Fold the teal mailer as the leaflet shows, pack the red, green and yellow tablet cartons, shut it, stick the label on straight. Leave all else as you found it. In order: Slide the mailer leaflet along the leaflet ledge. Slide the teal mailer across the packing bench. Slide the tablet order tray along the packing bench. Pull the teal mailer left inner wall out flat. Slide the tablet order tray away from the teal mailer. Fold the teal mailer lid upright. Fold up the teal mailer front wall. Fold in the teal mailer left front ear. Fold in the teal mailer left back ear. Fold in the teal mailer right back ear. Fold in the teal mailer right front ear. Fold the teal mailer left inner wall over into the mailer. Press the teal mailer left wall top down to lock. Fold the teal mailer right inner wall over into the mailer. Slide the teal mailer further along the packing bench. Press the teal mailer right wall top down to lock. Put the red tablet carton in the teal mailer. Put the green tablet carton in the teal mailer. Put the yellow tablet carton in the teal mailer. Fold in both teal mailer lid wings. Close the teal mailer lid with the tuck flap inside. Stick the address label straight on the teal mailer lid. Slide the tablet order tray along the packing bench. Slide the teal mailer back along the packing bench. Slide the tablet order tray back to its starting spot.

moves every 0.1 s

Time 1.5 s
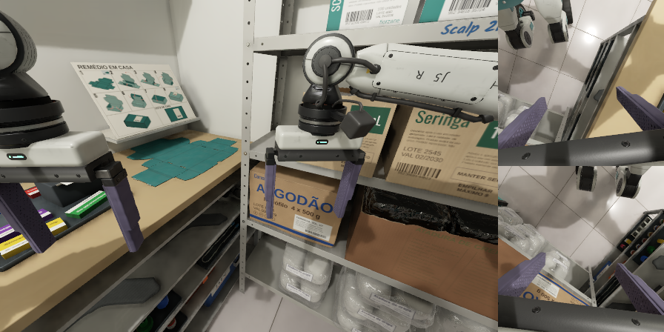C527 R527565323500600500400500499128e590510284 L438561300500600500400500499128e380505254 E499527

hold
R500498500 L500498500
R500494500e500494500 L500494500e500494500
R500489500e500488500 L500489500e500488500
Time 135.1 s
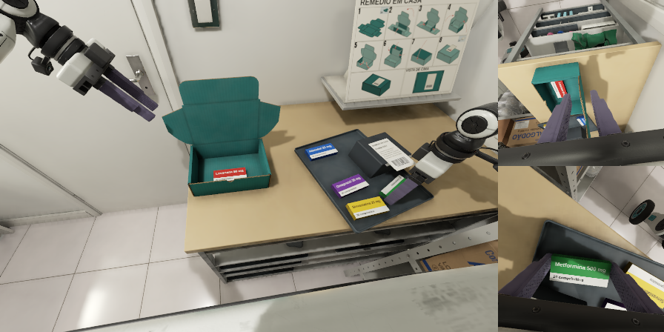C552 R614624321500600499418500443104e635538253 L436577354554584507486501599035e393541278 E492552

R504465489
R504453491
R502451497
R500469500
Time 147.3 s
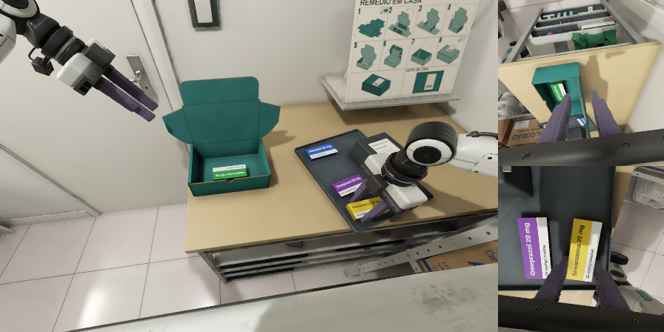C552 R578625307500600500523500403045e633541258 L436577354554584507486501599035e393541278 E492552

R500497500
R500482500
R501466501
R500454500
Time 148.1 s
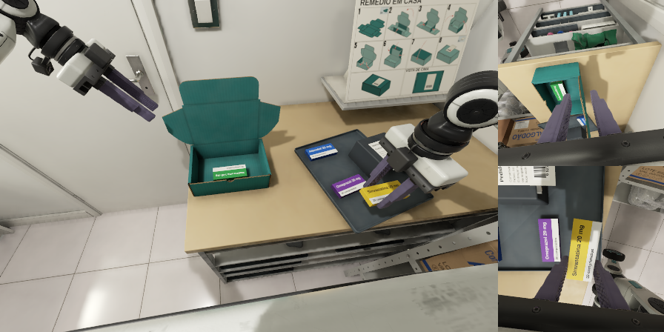C552 R578604307500600500523500403045e634537256 L436577354554584507486501599035e393541278 E492552

hold
R496500501
R477498509500501500500e491508525
R457496518500502500500e480513547
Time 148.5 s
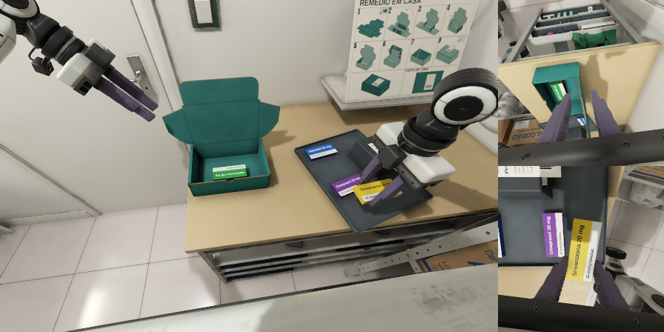C552 R571604309500600500522500402045e632539261 L435577354554584507486501599035e393541278 E492552

R448495521500502499500e470514557
R447494520500502500500
R447495520500502500500
R447496520500502500500
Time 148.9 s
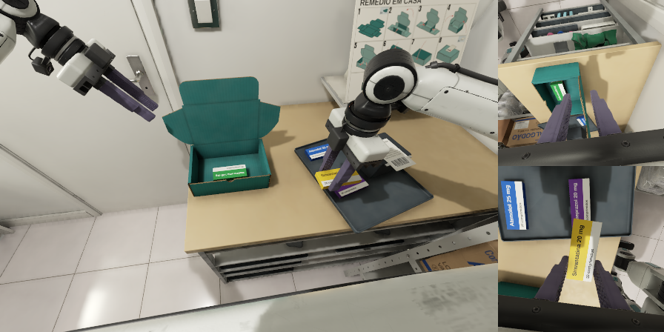C552 R548601318501600499519499402045e617545285 L435577354554584507486501599035e393541278 E492552

R446496519501502500500
R446497518
R446499517501501501500
R446501517500501501500
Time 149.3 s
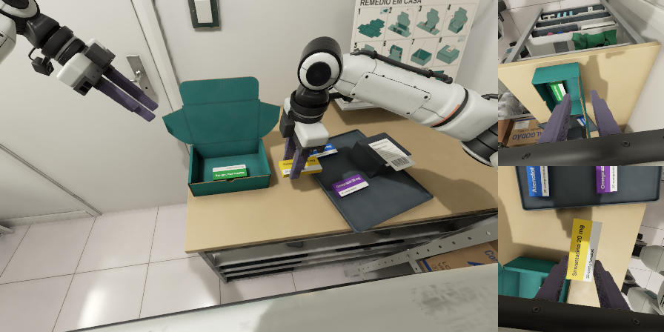C552 R524600326500600500516499401045e596547301 L436577354554584507486501599035e393541278 E492552

R446501516500501501500e450499522
R445501516501501501500e450496518
R445502516e448496514
R446505515501501501500
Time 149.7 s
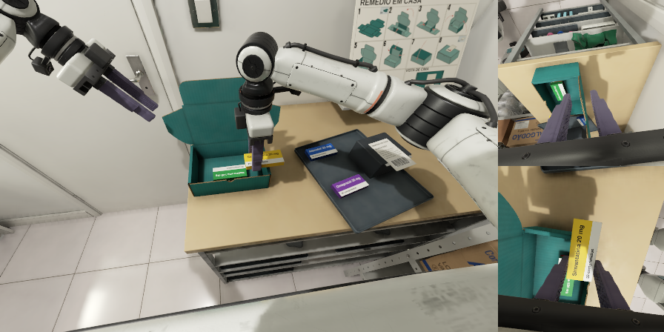C552 R500601333500600499515499401045e573546309 L436577354554584507486501599035e393541278 E492552

R449510511
R453517507
R460527504
R469534501
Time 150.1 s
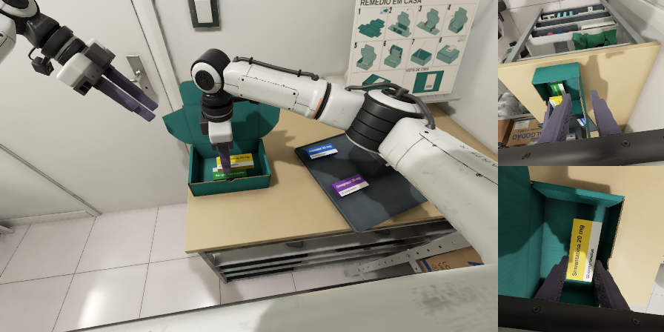C552 R481610336500600499514499401045e552548310 L436577354554584507486501599035e393541278 E492552

R482529500
R494519500
R500510501
R501506500500501500513
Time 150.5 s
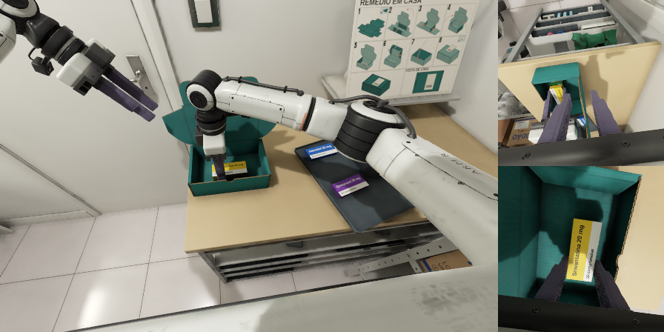C552 R478617336500600500514500401045e548552308 L435577354554584507486501599035e393541278 E492552

hold
R500501500500500500500
hold
hold
hold
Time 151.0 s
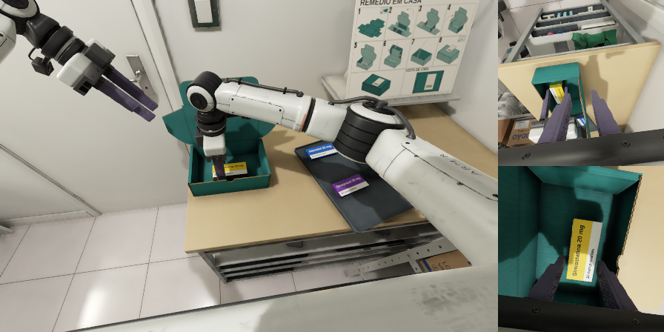C552 R478618336500600500514500401058e548553308 L436577354554584507486501599035e393541278 E492552

R500498500
R500487500
R503475501
R515464502500500501500e518482506
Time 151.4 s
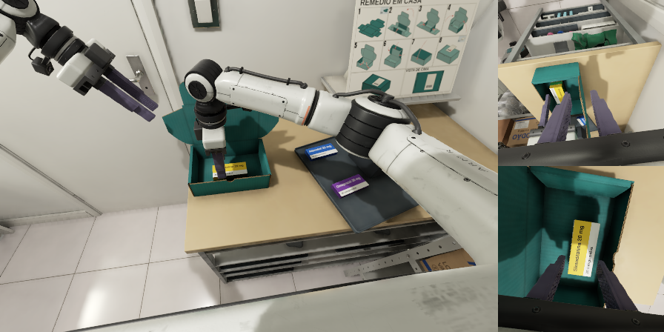C552 R479611336500600500514500401058e548550309 L436577354554584507486501599035e393541278 E492552

R529458504500500502497
R538458506499500505500
R541461506498500507500
R542465508497499509497
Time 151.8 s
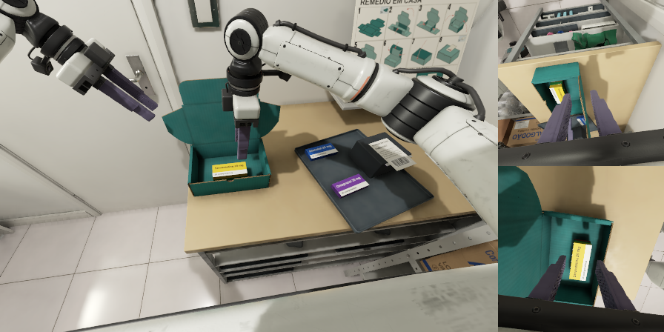C552 R495592338491600499514501401052e566543310 L436577354554584507486501599035e393541278 E492552

R542468510497499511500
R542471515497500512497
R539474521497500513500
R535478530497500514497
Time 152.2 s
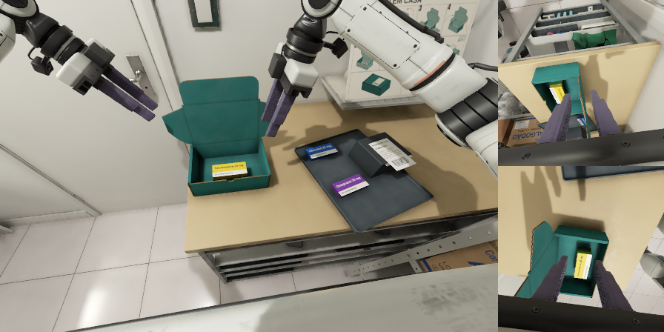C552 R513580346471596495515499401046e586542306 L436577354554584507486501599035e393541278 E492552

R533482537497500515500
R529486540497499515497e509494496
R524490538498499514500e499494501
R514500531499500511497e493499503
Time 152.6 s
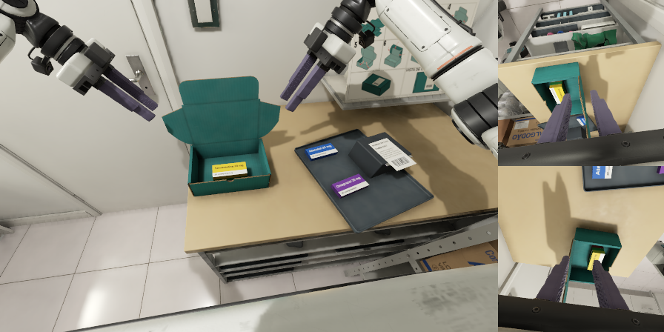C552 R525574363451587491516498401040e590540305 L436577354554584507486501599035e393541278 E492552

R504510522499500508500
R500509512500500504497
R499503504
hold
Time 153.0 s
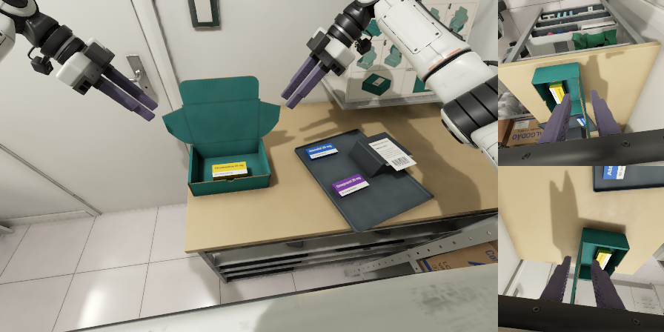C552 R526577367446584490516499401037e587541306 L435577354554584507486501599035e393541278 E492552

hold
R489518498500501500500 L511517500500498500500
R479534496 L522534501500496500500
R477537496 L524538502
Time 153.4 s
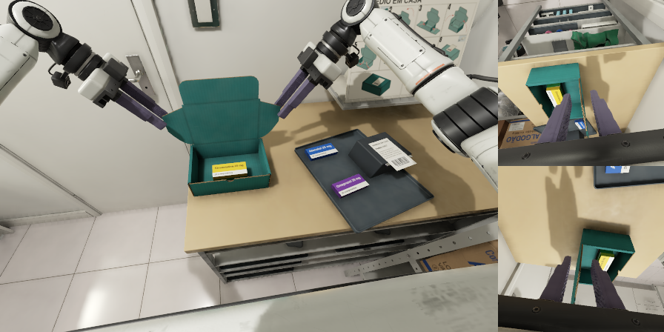C552 R520586366446584491515499401037e586546306 L442586355554584508483501599035e393546277 E492552

R480530497500501500463 L520530503500499500464
R488518497 L512517502
hold
hold
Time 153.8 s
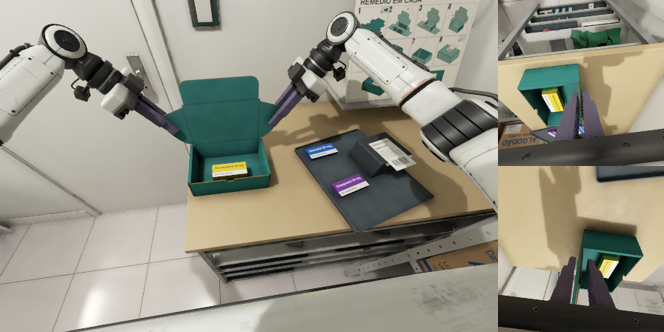C552 R516593365446584491514499401009e585550305 L446592355554584508483501599003e394550277 E492552

hold
hold
R500500500500501500500 L500500499500498500500
R500500495502510500500 L501500495502490500500e482503484
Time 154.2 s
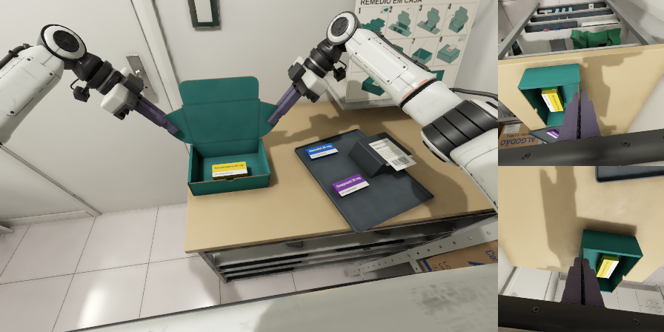C552 R516592365446584493512499401002e585550305 L446592355553584510480501598002e394550277 E492552

R501501489504520500500 L502501490504481500500
R501501485505525501500 L503501486505476500500
R500501486504528501500 L504501486504472500500
R498502487501534501500 L506501488502467499500
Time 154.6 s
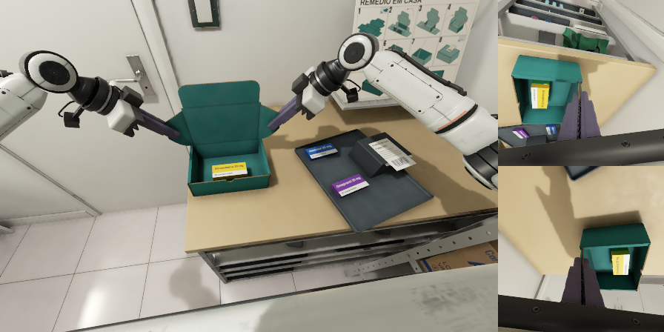C552 R515593360447582521472506404002e601556295 L447593350544582536444494582002e381554264 E492552

R496502486500539502500e514510485 L508502489501463498500e492511484
R493502486500540502500e497522492 L510502490501461498500e506524495
R491503489500541503500e482525501 L511502492502460497500e516526507
R489503491501542504500 L512503494502460497500
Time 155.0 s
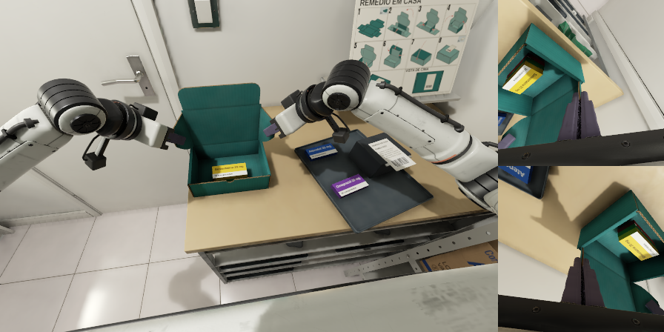C552 R512593354466579551421505439002e603564291 L452593345518579559407495536002e382562260 E492552

R489504491503542505500 L513504495504460496500
R489506491507538506500 L513506495509463496500
R491508491513531508500 L511508494515469496500
R495511490518519508500 L507511492520481498500
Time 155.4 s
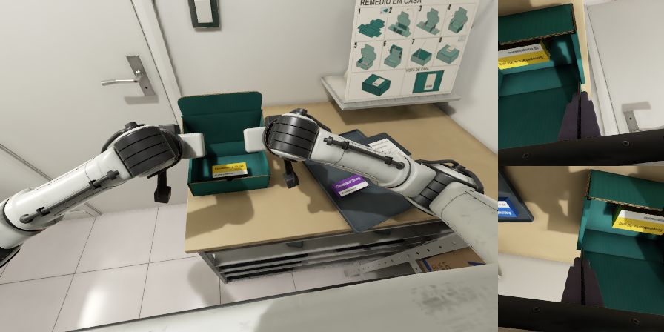C552 R508596350491565575401499488002e586574294 L457596343488565575401500484002e396572268 E492552

R499513490522509506500 L504513491523491500500
R501514492522501503500e513517480 L501514492523499503500
R502513493520497501500e517510482 L500513493520503505500e490511478
R502510495515497500500 L500509495515503504500
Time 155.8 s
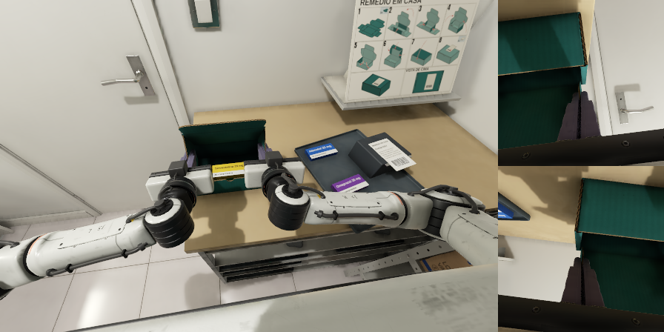C552 R509601346489537592401498489002e590582286 L458601339486537592401502484002e395581259 E492552

R501506497509498499500 L500506497509502503500
hold
R500501500501499500500 L500501500501501501500
hold
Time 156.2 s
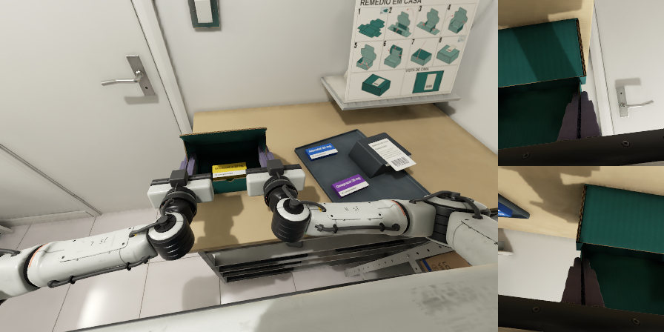C552 R509602346487531594401500487002e593584283 L457602338487531594401501486002e394582256 E492552

hold
L500500501500500500528
hold
hold
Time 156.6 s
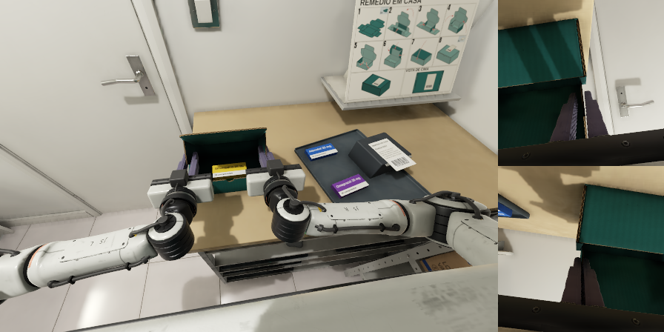C552 R509602346487531594401500487002e593584283 L458602338487531594401501486025e394582256 E492552

hold
hold
hold
L500498495
L502493479500501501500
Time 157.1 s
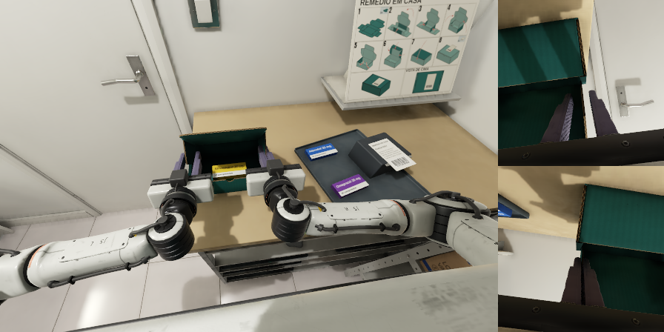C552 R509602346487532594401499487002e593584283 L458602338487531594401501486030e394582256 E492552

L503489465499502502500e496502493
L504488462e498503494
L500489468e498503492
L485495480e485495486
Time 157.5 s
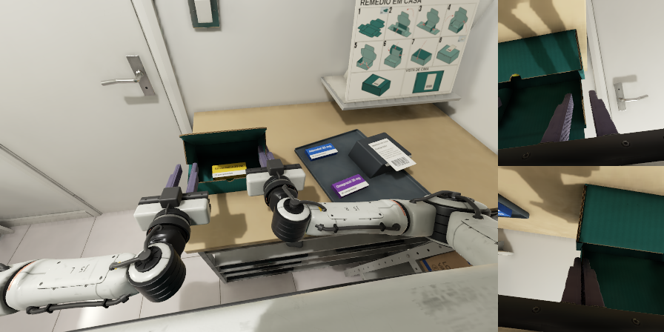C552 R509602346487532594401499487002e593584283 L459597323488532594401499488030e392583252 E492552

L473499495499502506500e474482485
L474496515495508522500e474469500
L480490529490514535500e479460514
L484483533486518538500e481454517
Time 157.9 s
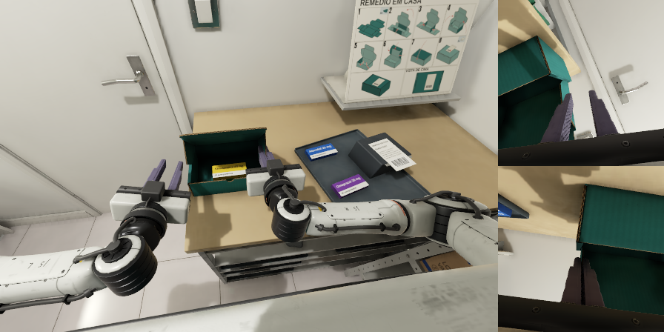C552 R509602346487532594401500487002e593584283 L448594327489536593405469500030e382571252 E492552

L486478529482520534500e483451514
L491474522479521527500e488459509
L495471517477521522540e496471510
L499469513475522516540e502476515
